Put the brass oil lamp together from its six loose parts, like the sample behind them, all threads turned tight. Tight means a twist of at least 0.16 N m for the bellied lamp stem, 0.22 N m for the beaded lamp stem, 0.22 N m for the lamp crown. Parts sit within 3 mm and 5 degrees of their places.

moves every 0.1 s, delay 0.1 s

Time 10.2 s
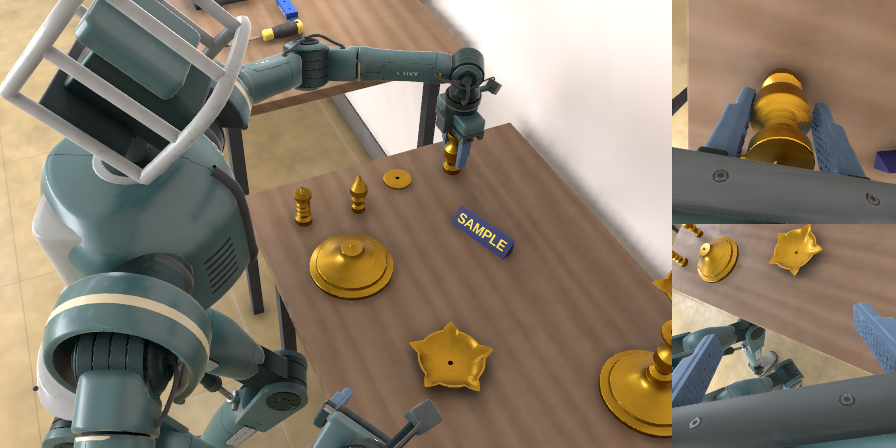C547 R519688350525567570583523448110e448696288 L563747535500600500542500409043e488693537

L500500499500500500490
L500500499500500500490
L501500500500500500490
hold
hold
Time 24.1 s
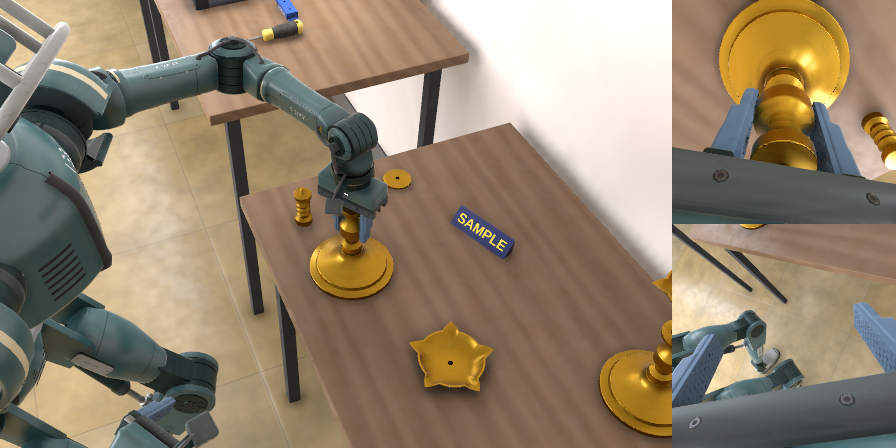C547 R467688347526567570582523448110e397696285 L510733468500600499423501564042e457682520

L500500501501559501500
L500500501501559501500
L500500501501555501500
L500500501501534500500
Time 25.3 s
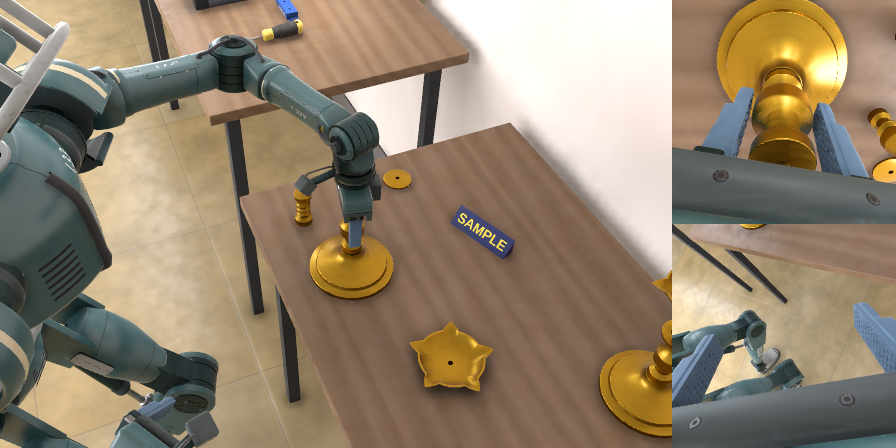C547 R467688347526567570582523448110e397696285 L510733468499600499473500596050e457682520

L500500500500441500500
L500499501500441499500
L500500500500441499500
L500500500500441500500
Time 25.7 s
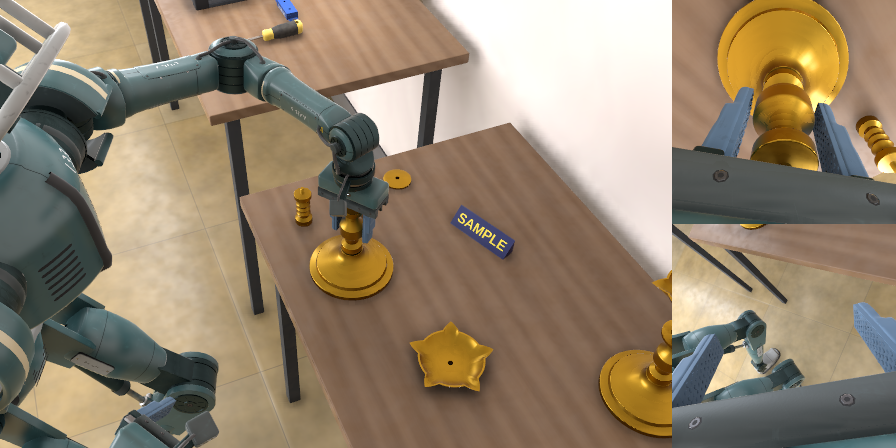C547 R467688347526567570582523448110e397696285 L509733468499600499408499539050e457682520

L500500499500441500500
L500500499500441499500
L500500500501441499500
L500500501500441500500
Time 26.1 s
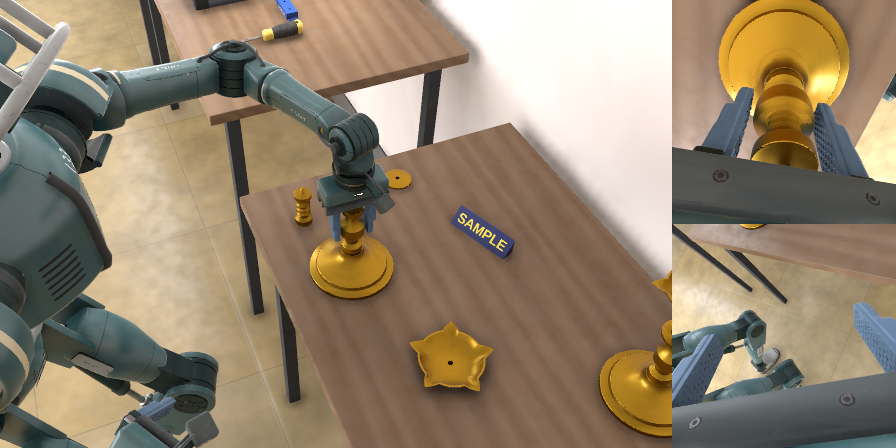C547 R467688347526567570582523448110e397696285 L510733468499600499412499452050e457684520

L500500500500441500500
L500500500500441499500e500500500
L500500500500441499500
L500500500500441500500
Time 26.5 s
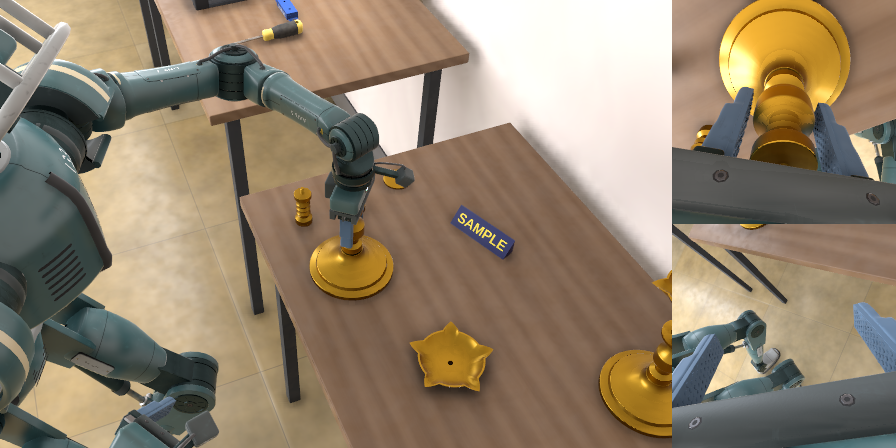C547 R467688347526567570582523448110e397696285 L509733468499600499482499402050e457685519

L500501500500441500500
L500500500500441500500
L500500500500441500500
L500500500501441500500
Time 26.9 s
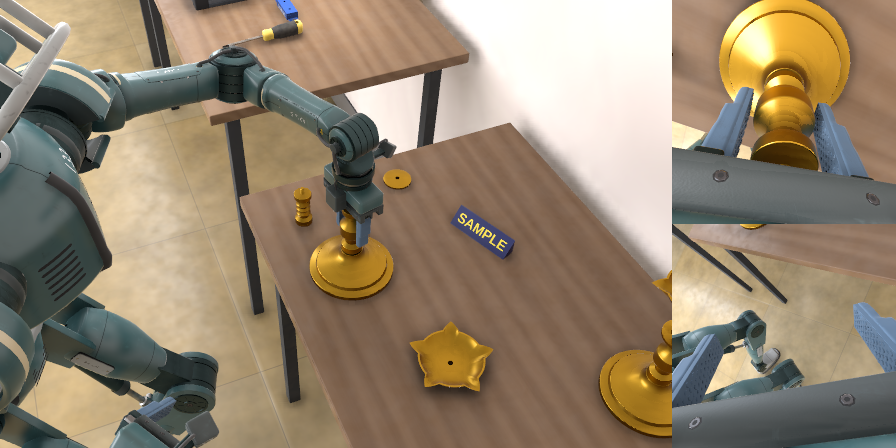C547 R467688347526567570582523448110e397696285 L509733468499600499566500425050e456687519

L500500500501441500500
L500499500500441499500
L500500500500449499460
L500500500500491500460
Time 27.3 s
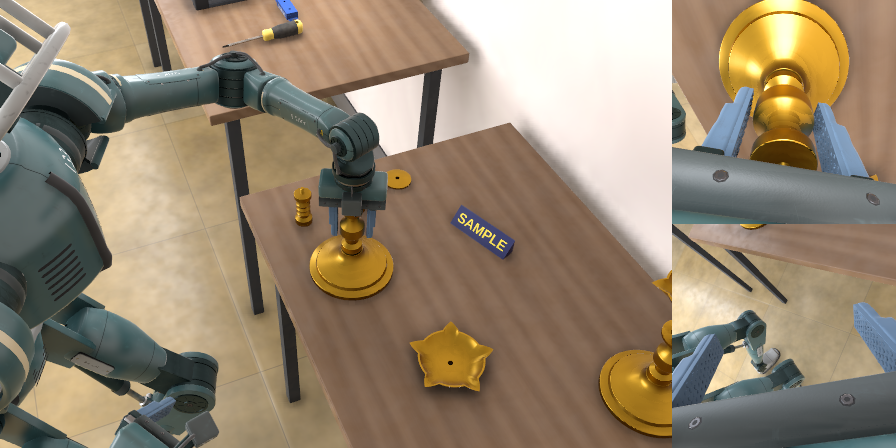C547 R467688347526567570582523448110e397696285 L509733468499600499600501505050e456690518

L500500499500536501460
L500500500500556501460
L500500500500559501490
L500500500500559501490
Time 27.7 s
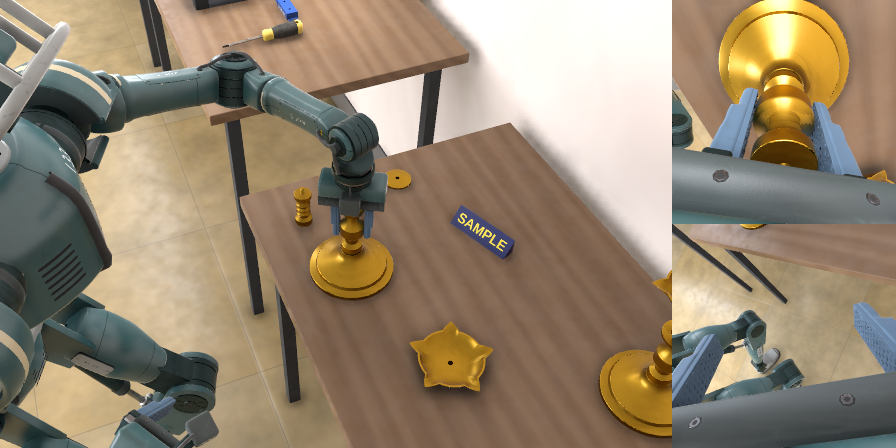C547 R467688347526567570582523448110e397696285 L509733468499600500597501476043e456689519

L499500500500559501490
L499500500500559501500
L499500500500559501500
L499500500501559501500
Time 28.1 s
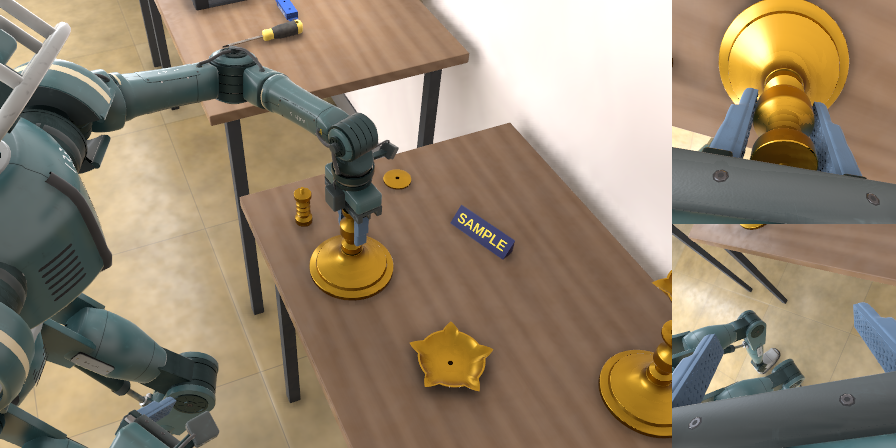C547 R467688347526567570582523448110e397696285 L510733468500600499542499409043e456687519

L499500500501559501500
L499500500501559501500
L499500501501559501500
L499500501501560501500
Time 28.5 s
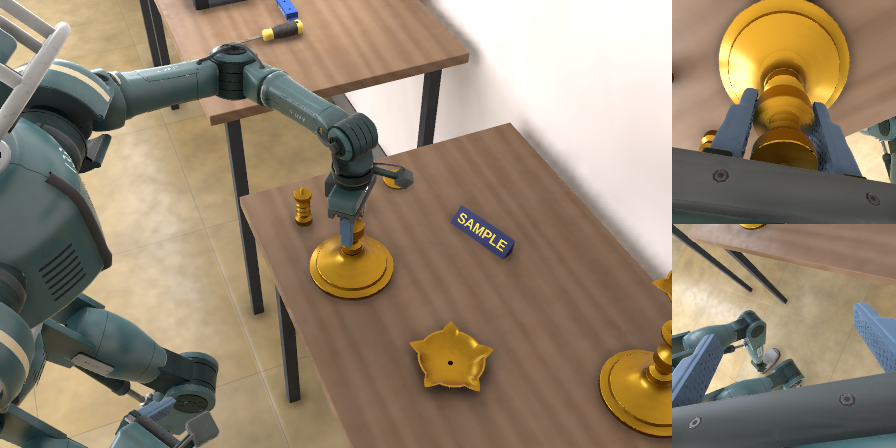C547 R467688347526567570582523448110e397696285 L510733468500600499456499410043e456685520

L499500501501559501500
L499500501501558501500
L499500501501559501500
L500500501501559501500
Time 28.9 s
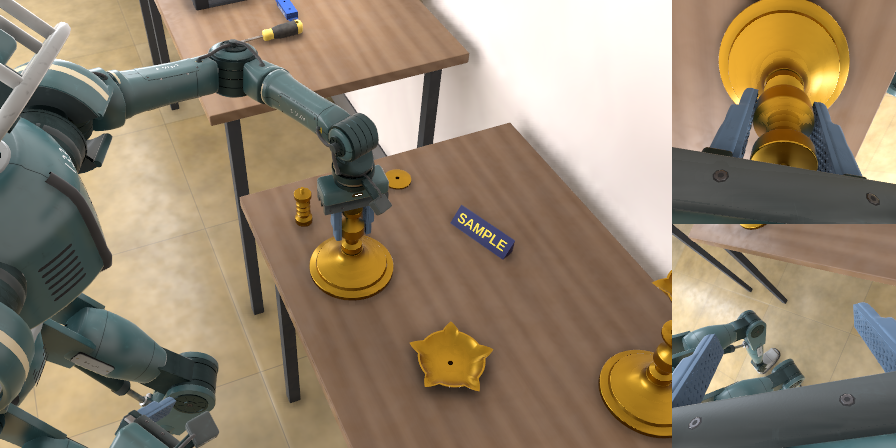C547 R467688347526567570582523448110e397696285 L510733468499600499402499479043e457684520

L500500501501559501500
L500500501501559501500
L500500501501559501500
L500500501501559501500
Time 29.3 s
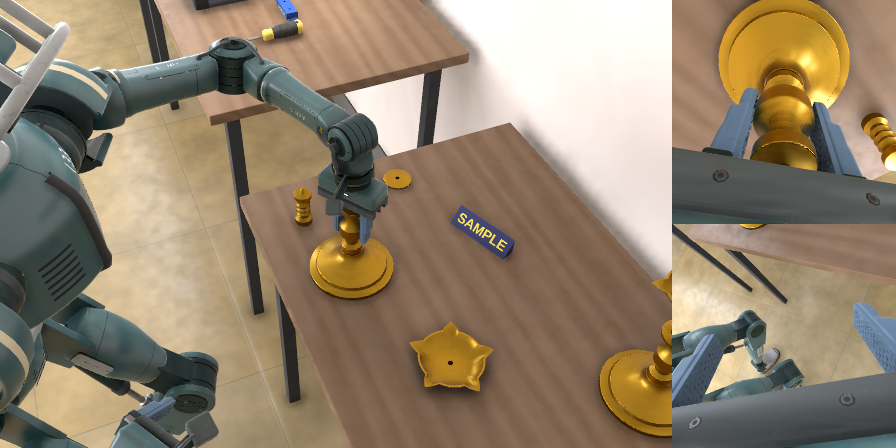C547 R467688347526567570582523448110e397696285 L509733468500600499423500563043e457683520

L500500501501560501500
L500500501501559501500
L500500501501554501500
L500500501501535501500
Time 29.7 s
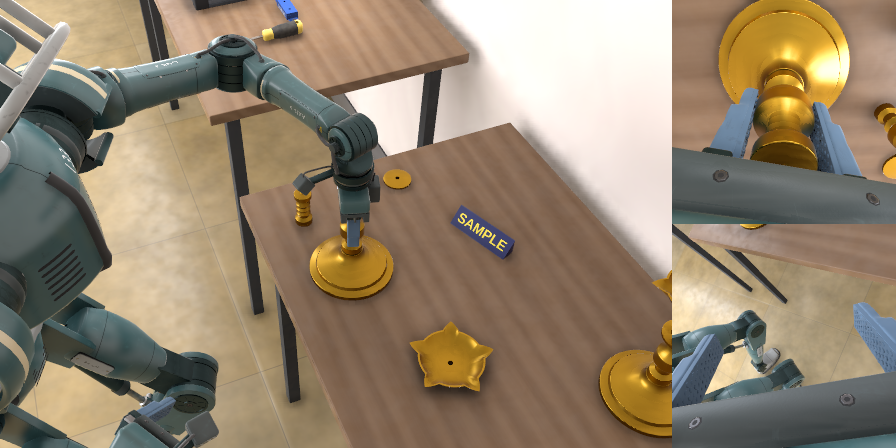C547 R467688347526567570582523448110e397696285 L509733468499600499501501600043e457682520

hold
L500500500501502500500
hold
L500500500501496500510
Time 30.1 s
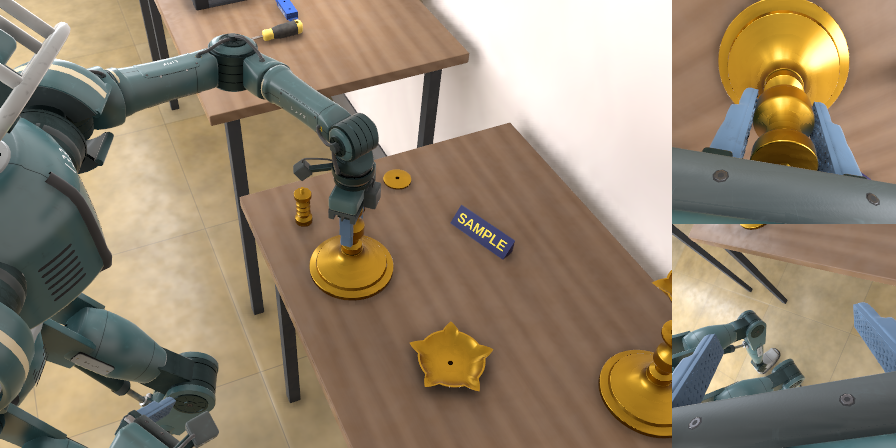C547 R467688347526567570582523448110e397696285 L509733468499600499532502595043e457681520

L500500500501475500507
L500500500501453500500
L500500500501443500500
L500500500501441499500
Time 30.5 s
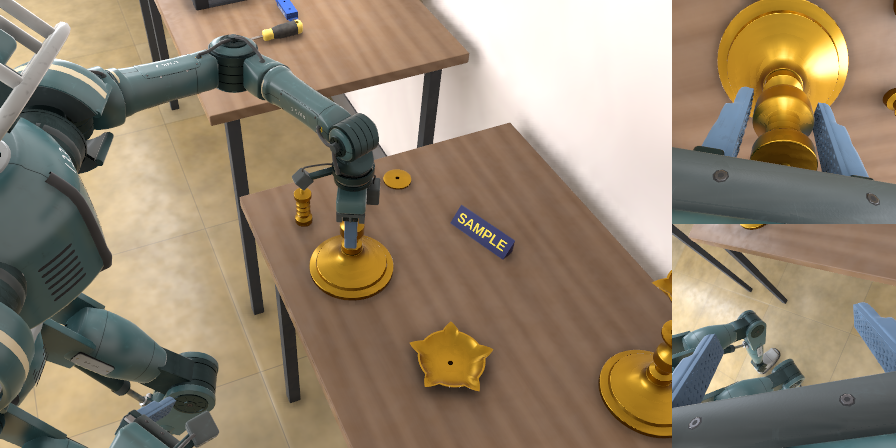C547 R467688347526567570582523448110e397696285 L509733468499600499495501600050e457682520

L500501500500441499500e500500500
L500500500500441499500
L500500500500441500500
L499500500500441500500
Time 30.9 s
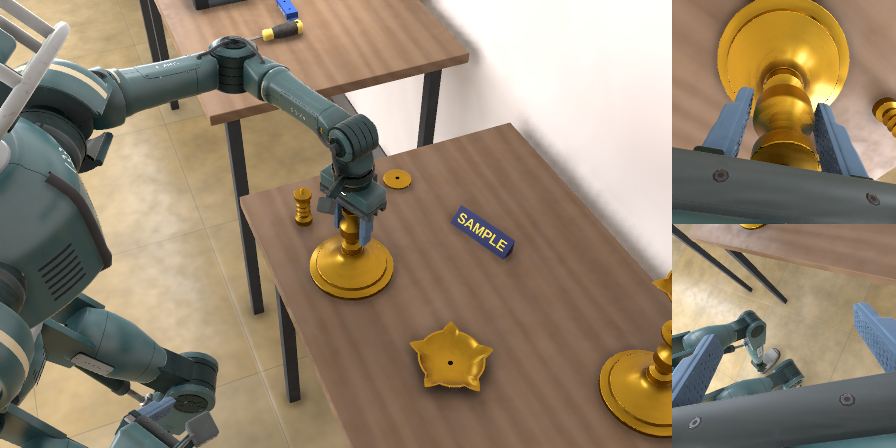C547 R467688347526567570582523448110e397696285 L510733468499600500419500559050e457682520

L500500500500441499500
L500500500500441499500
L500500500500441499500
L500500500500441500500
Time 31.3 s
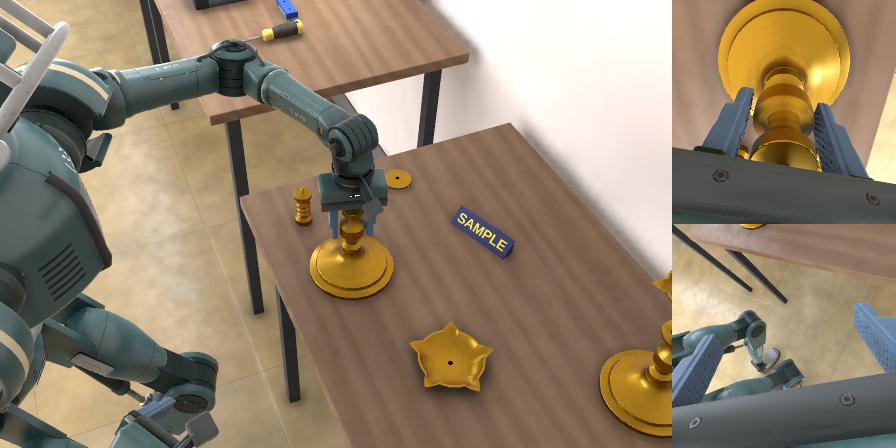C547 R467688347526567570582523448110e397696285 L509733468499600499404499473050e457684520

L500500500500441500500e500500500
L500500500500441499500
L500500500500441499500
L500500500500441500500
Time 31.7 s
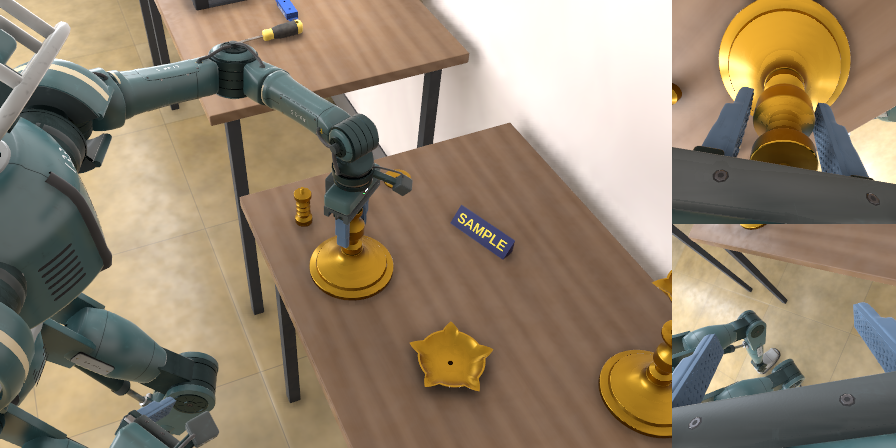C547 R467688347526567570582523448110e397696285 L509733468499600499461499408050e457685520

L500500500500441500500
L500500500500441500500
L500500500500440500500
L500500500501441500500
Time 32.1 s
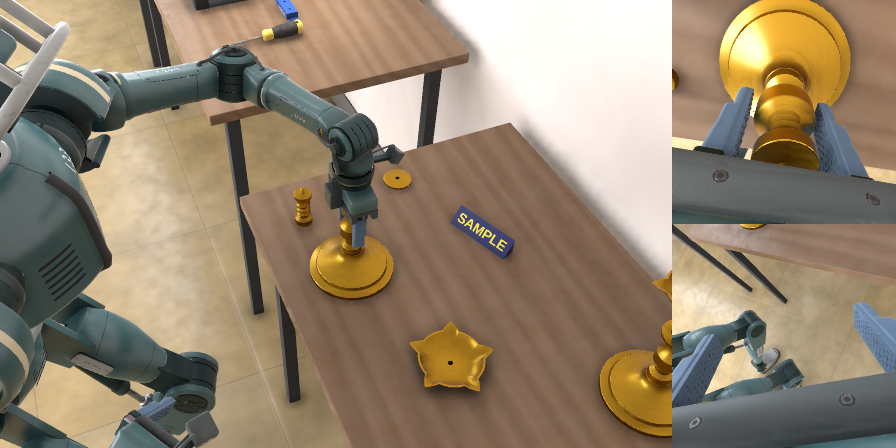C547 R467688347526567570582523448110e397696285 L509733468499600499547500412050e456687519

L500500500501441500500
L500500500500441499500
L500500500500441499500e500503499
L500500500500449500460
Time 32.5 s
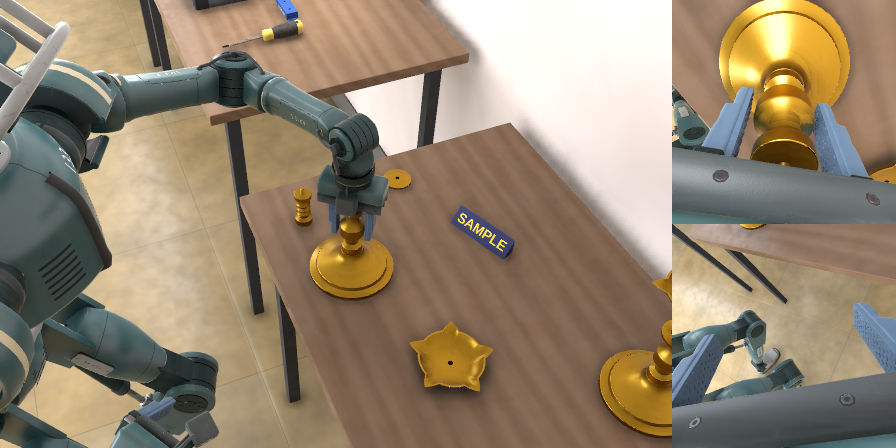C547 R467688347526567570582523448110e397696285 L509733468499600499598501482050e456689519

L501500499500490500460
L500500500500535500460
L500500500500555500490
L500500500500559501490
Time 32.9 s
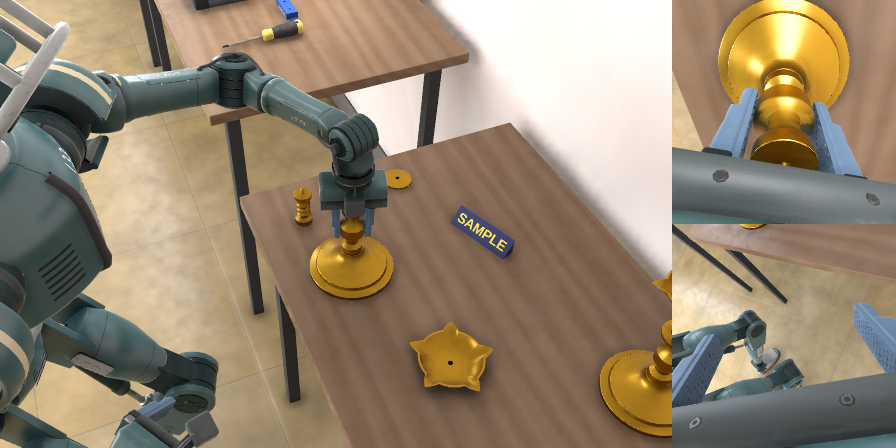C547 R467688347526567570582523448110e397696285 L509733468499600500600501498044e456689519

L500500500500559501490
L500500500500559501500
L499500500500559501500
L499500500500560501500
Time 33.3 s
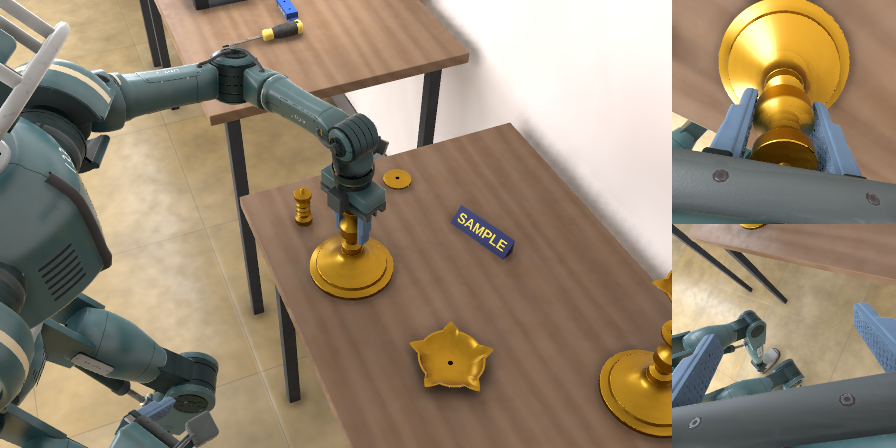C547 R467688347526567570582523448110e397696285 L510733468499600499562500421043e456687519

L499500500500560501500
L499500500501559501500
L499500500501559501500
L499500500501559501500
